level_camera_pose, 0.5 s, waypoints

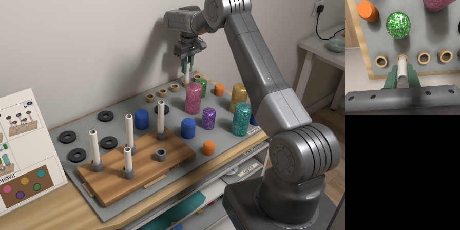R 84 751 1267, 0 100 0, -78 0 -63, 20. Base. Camera 839, 2 62 79, 100 -3 0
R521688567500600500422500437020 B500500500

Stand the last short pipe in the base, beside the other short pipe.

R519669556500600500422500437001
